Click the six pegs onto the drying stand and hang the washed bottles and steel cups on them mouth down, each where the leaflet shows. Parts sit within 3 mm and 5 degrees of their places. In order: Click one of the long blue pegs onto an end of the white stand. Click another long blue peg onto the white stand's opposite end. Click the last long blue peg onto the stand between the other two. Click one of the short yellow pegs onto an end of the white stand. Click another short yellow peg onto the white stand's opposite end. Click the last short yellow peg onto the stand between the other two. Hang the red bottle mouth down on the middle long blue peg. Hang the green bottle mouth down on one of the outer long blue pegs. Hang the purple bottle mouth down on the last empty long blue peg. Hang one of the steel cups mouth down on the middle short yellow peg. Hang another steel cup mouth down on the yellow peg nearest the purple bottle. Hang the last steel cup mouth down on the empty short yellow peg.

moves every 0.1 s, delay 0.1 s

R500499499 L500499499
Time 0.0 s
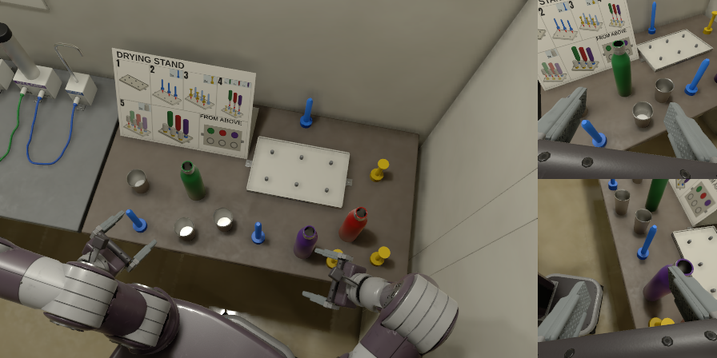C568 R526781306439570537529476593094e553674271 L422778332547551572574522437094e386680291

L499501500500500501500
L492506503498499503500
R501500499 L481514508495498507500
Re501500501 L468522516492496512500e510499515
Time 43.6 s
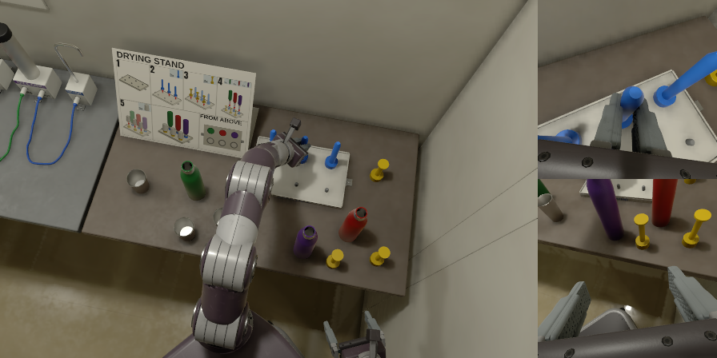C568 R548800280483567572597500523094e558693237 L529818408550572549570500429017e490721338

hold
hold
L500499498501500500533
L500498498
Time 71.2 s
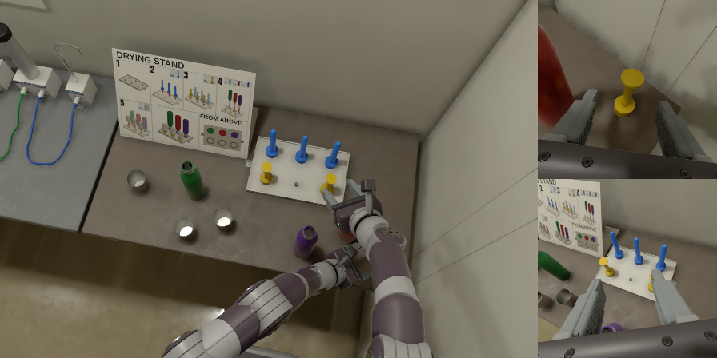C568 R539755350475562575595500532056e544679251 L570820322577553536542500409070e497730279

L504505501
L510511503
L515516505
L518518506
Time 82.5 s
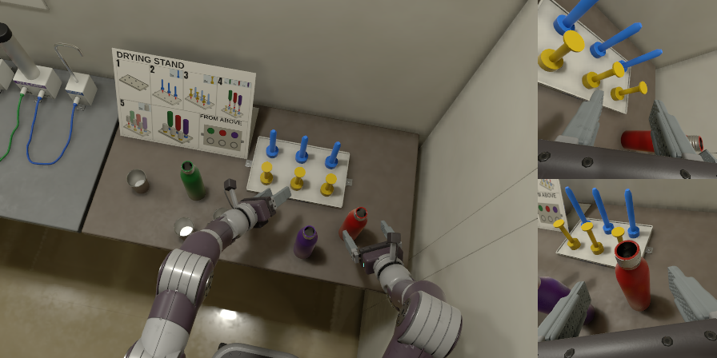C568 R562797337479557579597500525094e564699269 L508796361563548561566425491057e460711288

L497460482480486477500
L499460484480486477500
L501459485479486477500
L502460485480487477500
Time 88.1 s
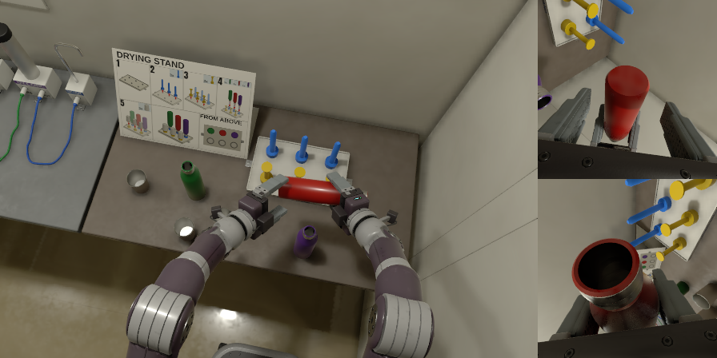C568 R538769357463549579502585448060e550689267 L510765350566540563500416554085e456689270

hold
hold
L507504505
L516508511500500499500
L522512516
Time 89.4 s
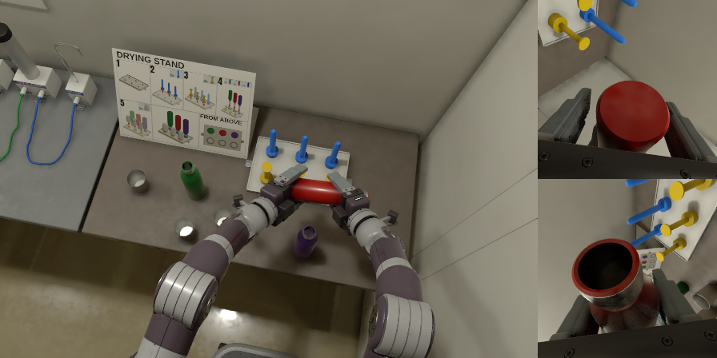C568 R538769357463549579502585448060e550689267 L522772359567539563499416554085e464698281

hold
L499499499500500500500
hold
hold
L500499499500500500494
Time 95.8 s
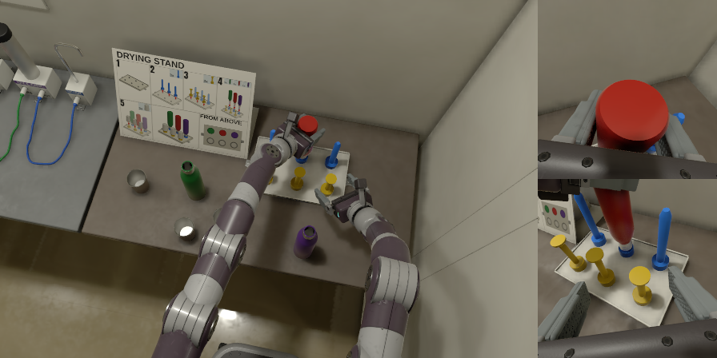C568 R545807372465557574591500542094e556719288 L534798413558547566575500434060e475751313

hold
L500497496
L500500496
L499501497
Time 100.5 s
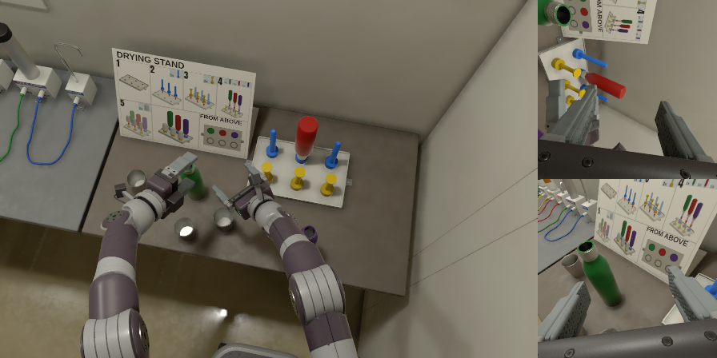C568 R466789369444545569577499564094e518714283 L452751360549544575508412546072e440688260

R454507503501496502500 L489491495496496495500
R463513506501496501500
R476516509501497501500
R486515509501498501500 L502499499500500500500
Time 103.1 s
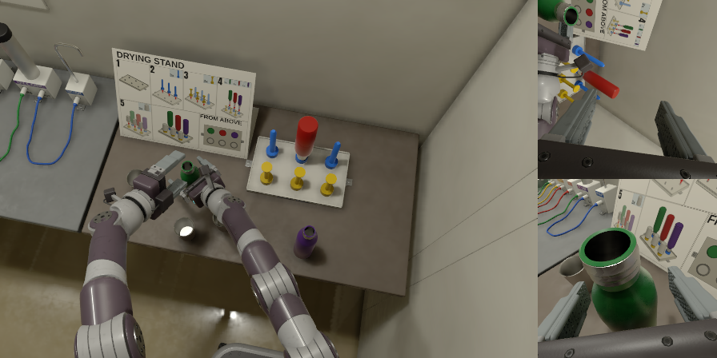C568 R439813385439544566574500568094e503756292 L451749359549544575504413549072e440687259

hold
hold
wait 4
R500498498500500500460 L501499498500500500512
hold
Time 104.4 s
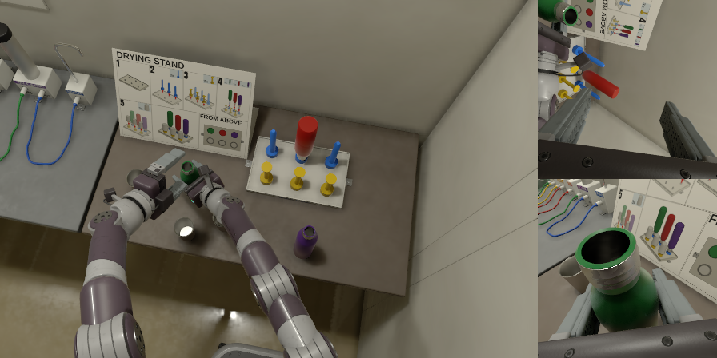C568 R439813385439544566574500568060e503756292 L451749359549544575504413549084e440687259

R505480497499501501500
R510468496496505507500
R518466493489510515500
R525469492485514521500
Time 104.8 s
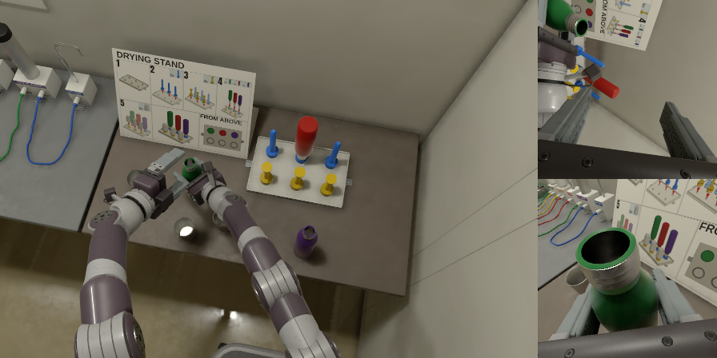C568 R443803384440543567578513562060e505743292 L451749360549544575504413549084e440687259

R531475491483516523500
R533479490483516524500
R535481490483516524500
R535481490483516524500
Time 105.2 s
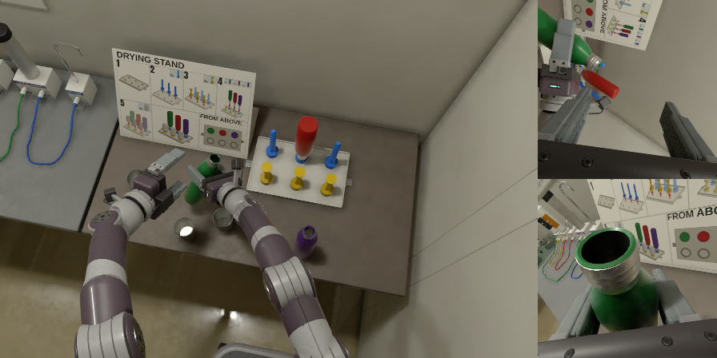C568 R457795380442539571578552535060e511728290 L451749360549544575504413549084e440687259

R535481491483516524500
R534482491483516523500
R535482491483516523500
R535482490483516524500
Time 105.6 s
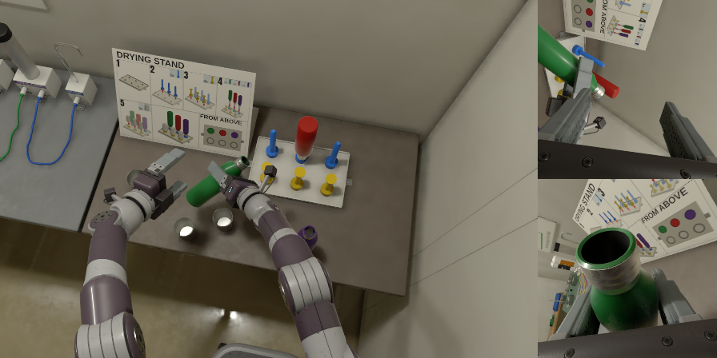C568 R473787376446538575556583498060e518717287 L451749359549544575504413549084e439687259

R535482490483516524500
R535482490483516523500
R535482490483516523500
R534482491484516523500 L505503498
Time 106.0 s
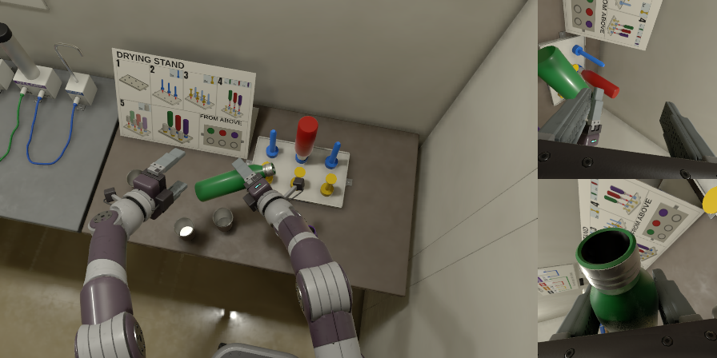C568 R487780372451540578522592467060e525707283 L451749359549544575504413549084e439687259

R531484491485515521500 L514509497501500501500e503500502
R526486492487512518500 L523516496501500502500
R521489494490509514500 L531523495501500502500
R515493496493506509500 L534526495502500502500
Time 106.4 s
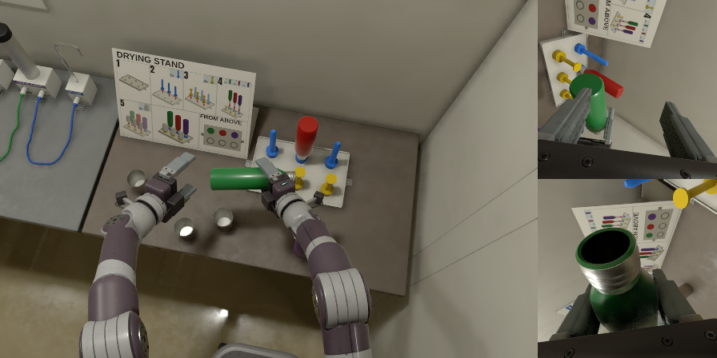C568 R496776369454542578496587451060e531700279 L459756359548544575506412548084e442688260

R507495498497503504500 L532524495502500503500
L526519495
L520515496501500501500
R500499498500500501500 L513510497501500501500
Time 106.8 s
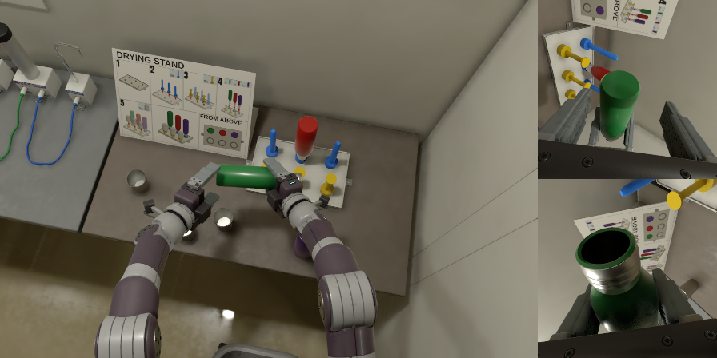C568 R498775369455542578492586449060e531699278 L471765357547544577509412546084e445693261

L506504498
hold
hold
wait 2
Re500500499 L507504506e502500514
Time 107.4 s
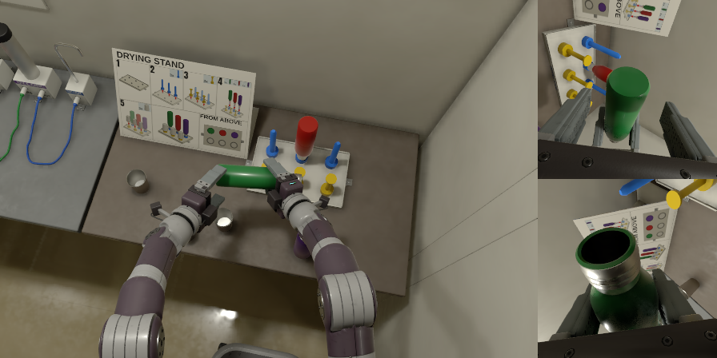C568 R498775369454542578491585449060e531699278 L472766357547544577509411545084e446694261

L513509515500501500500e504504524
Re500501499 L517513522e506507532
L518514523500501499500e507510531
R500498499 L516512520
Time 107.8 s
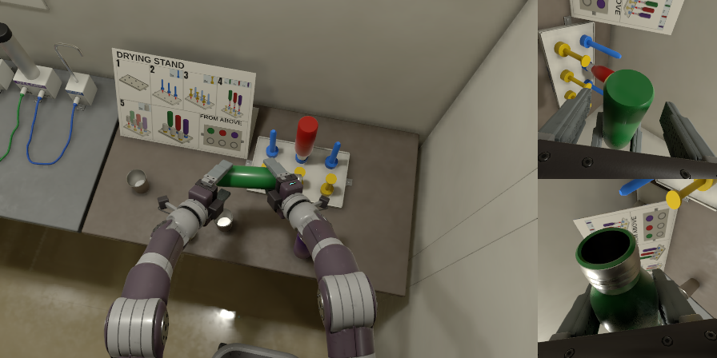C568 R498775369454542578491585449060e532700278 L477771364547545576510412546084e448696273

L512509514
R500498498 L507504506
L503500501
hold
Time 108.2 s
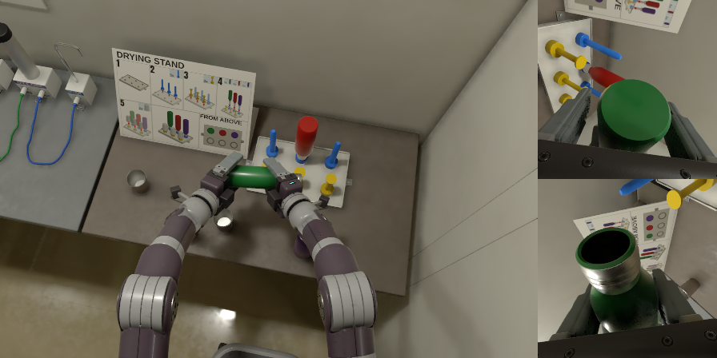C568 R498775369454542578491585449060e531700278 L482774370548544576509411546084e449699277

L500499499
hold
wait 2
L499499499
hold
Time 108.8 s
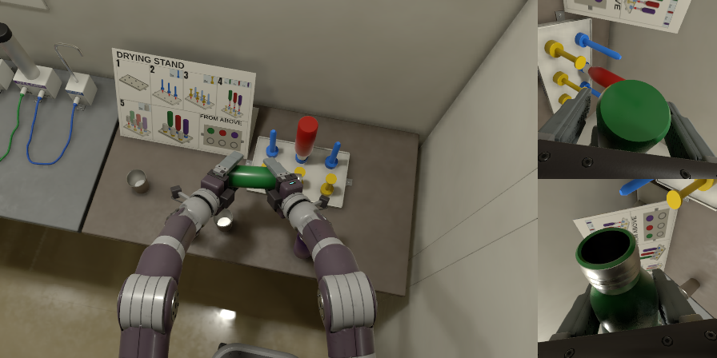C568 R498775369454542578491585449060e531700278 L481774370548544576509411546084e449699277

hold
hold
L501499498500500500470
hold
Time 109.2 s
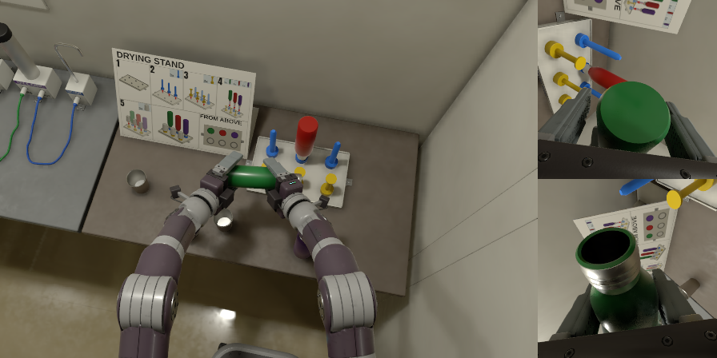C568 R498775369454542578491585449060e531700278 L481774370548544576509411546072e449699277

hold
hold
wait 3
R500498499500500500534
hold
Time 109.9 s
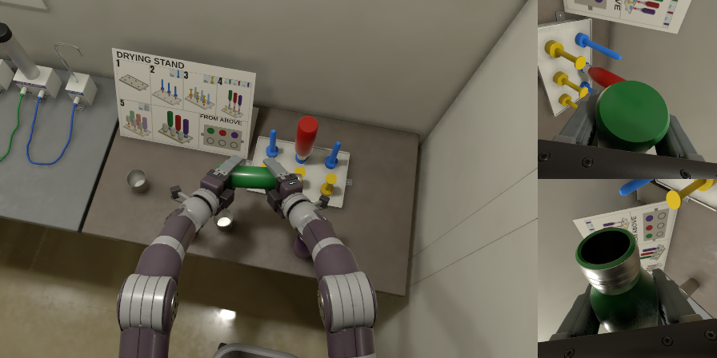C568 R498775369454542578491585449074e531700278 L481775370548544576509412546060e449699277

hold
hold
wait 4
R502498497 L501498500501500501500
R508495488 L504496506503503506500
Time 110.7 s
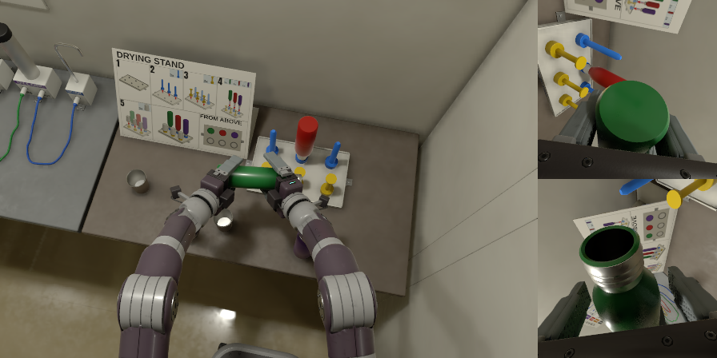C568 R498775369454542578491585449094e532699278 L481774370548544576510411545060e449699277

R516492480501500499500 L509493513506507511500
R524497483504496495500 L514490521510510517500
R528506491507492490500 L517489526512512521500
R525513501510487485500 L518488528513513523500
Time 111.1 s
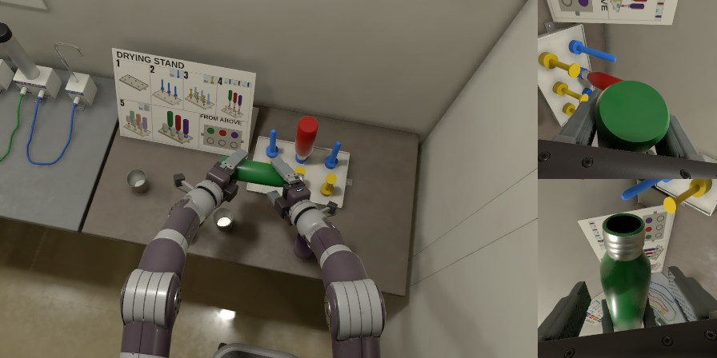C568 R506774363454542578498588452094e537697275 L485772377548546575531411534060e452701282

R519516507513484480500 L517488529513513523500
R515517509514483478500 L516487529514513523500
R514516508514483478500 L517487528514513522500
R514516508514482478500 L517487527514513522500
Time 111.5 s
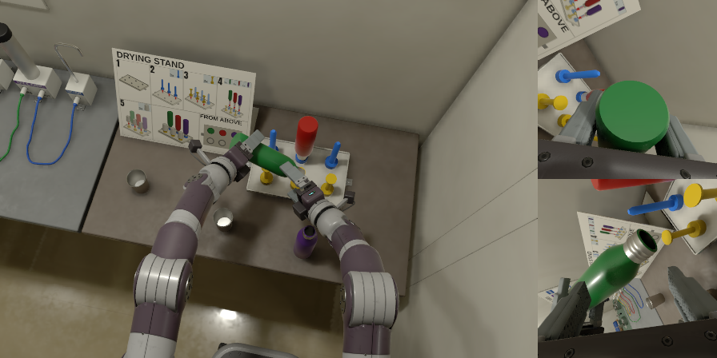C568 R513781367448542574533590472094e543704281 L493768390547547575564424508060e455704289

R514516509514482478500 L517487528513513523500
R514516510514483478500 L517487529513513523500
R513517510515483478500 L517487529513513523500
R513517510515483478500 L517487528514513523500
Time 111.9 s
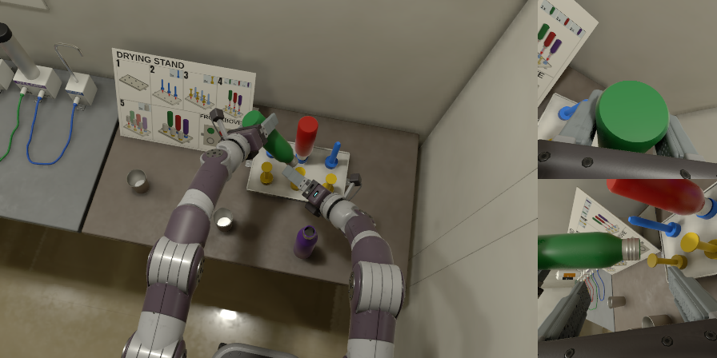C568 R520789372443545569567574507094e548712286 L501763403545549575586454478060e460706298

R513517510514483478500 L517487528514513522500
R513516510514483478500 L516489526513512521500
R513517510514483478500 L514493523511511519500
R513517511514483478500 L511499517509509515500
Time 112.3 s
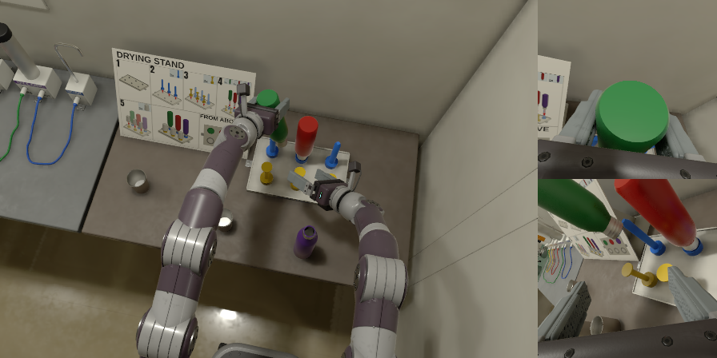C568 R525796376441549564580549536094e552720290 L507760414543549576590484459060e464712306

R513517511514483479500 L506504511507507511500
R512516509513484480500 L502503504504504506500
R511514508512486482500 L500501500
R510511507510490486500
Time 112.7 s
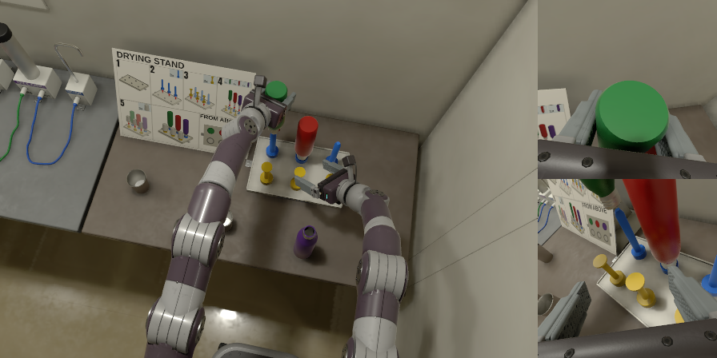C568 R531804382442556559576511564094e554729294 L510761418543549576587500451060e466717309

R508509506507493490500 L499499497
R504505503
R501501500501499498500
R500499499
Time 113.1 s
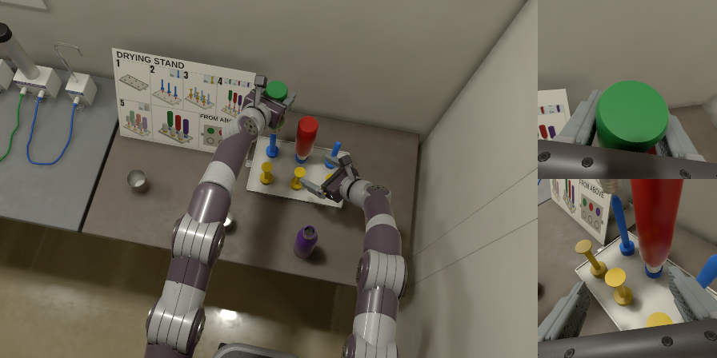C568 R533807384443557559572500569094e555733295 L510761418543549576587500451060e466717309

hold
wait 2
R499499499
R498499499 L499499497
hold
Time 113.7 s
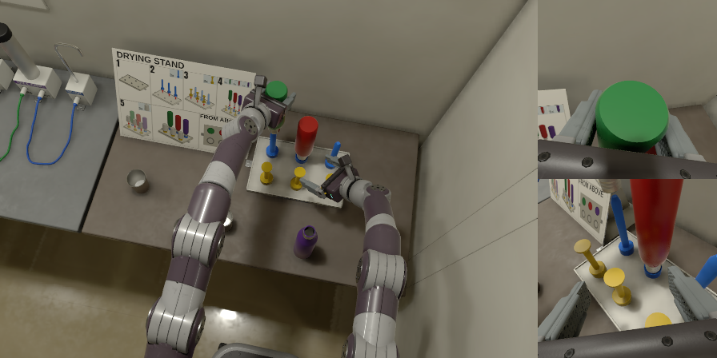C568 R533807384443557559572500569094e555733295 L510762418543549576587500451060e466717309

hold
hold
L498508498501500500500
L498519498
L498534499501500500500
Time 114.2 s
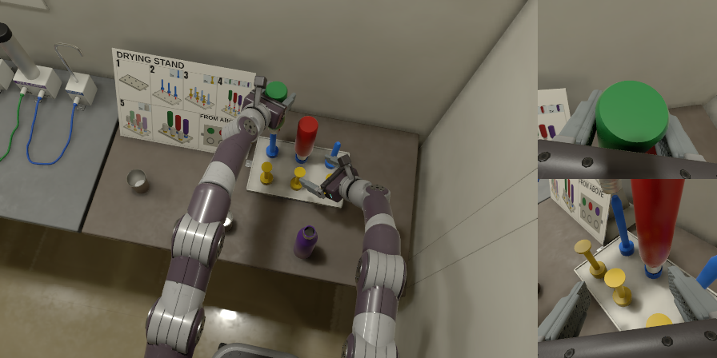C568 R532807384443557559572500569094e555733295 L509764418543549576587500451060e466719309

L499546498
L499552498
L499549498
L499542498
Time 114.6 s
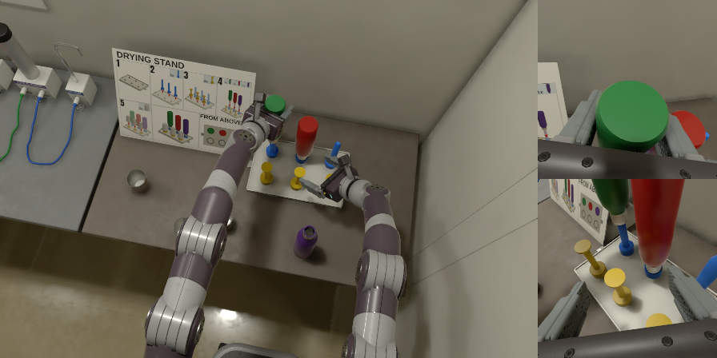C568 R532807384443557559572500569094e555733295 L509786418543548576587500451060e466734311

L499533497
L499524497
L500516497
L500507498
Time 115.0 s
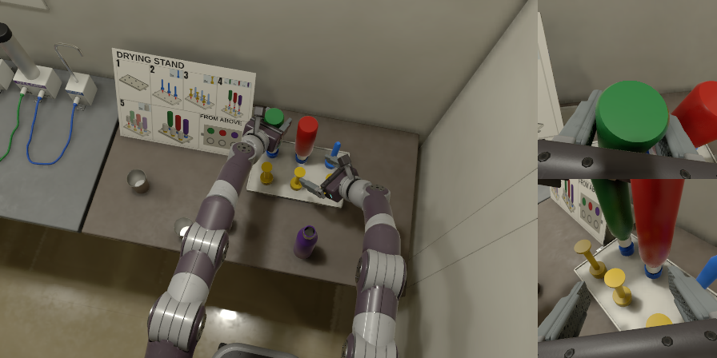C568 R532807384443557559572500569094e555733295 L509797418543548576587500451060e466744311

hold
hold
hold
L499500498500500500513
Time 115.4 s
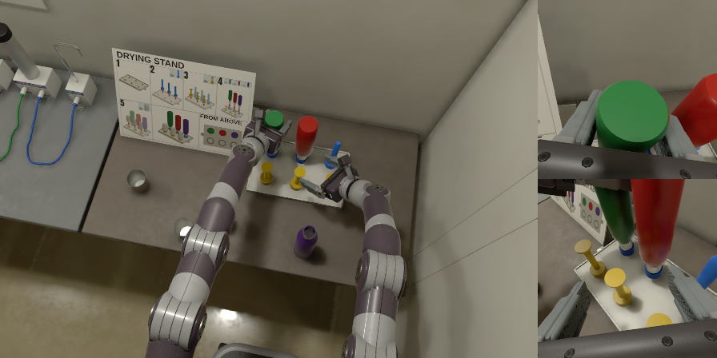C568 R532807384443557559572500569094e555733295 L509798418543548576587500451059e466745311

hold
hold
hold
hold
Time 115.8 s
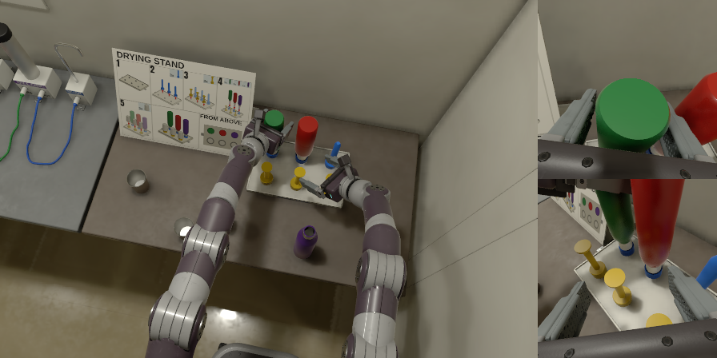C568 R532807384443557559572500569094e555733295 L509798418543548576587500451073e466745311

hold
hold
hold
L496496493
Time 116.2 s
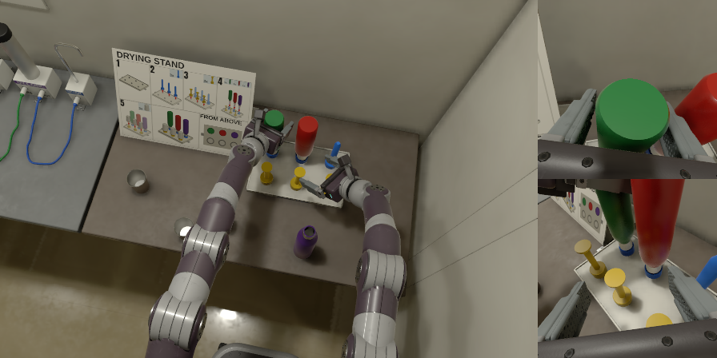C568 R532807384443557559572500569094e555733295 L509798418543548576587500451073e466745311

L491491483
L485485471
L480481461
L480482454
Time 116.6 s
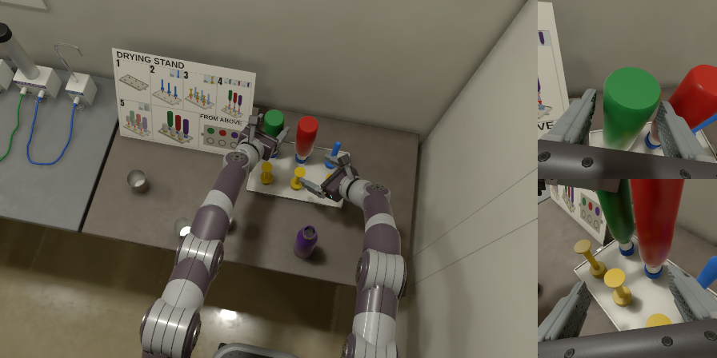C568 R532807384443557559572500569094e555733295 L503793408543547577587501451073e462738301

L485487451
L494494449499503501500
Re500503501 L504500446498508502500e493482466
L511503445498512502500
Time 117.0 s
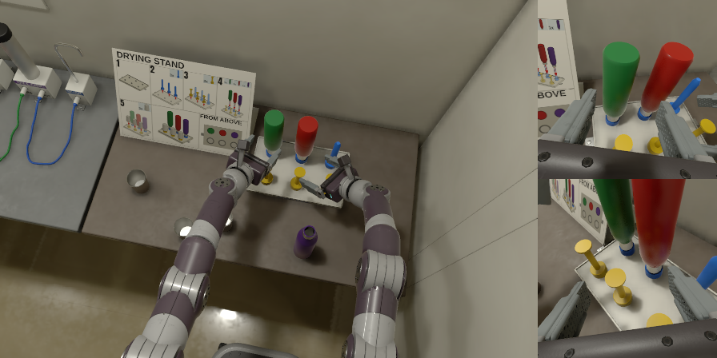C568 R532807384443557559572500570094e555733295 L500789387546548575585501447073e457731283

L514503444498514501500
L514503444497515502500
L513506441496515502500
L513507441496515502500
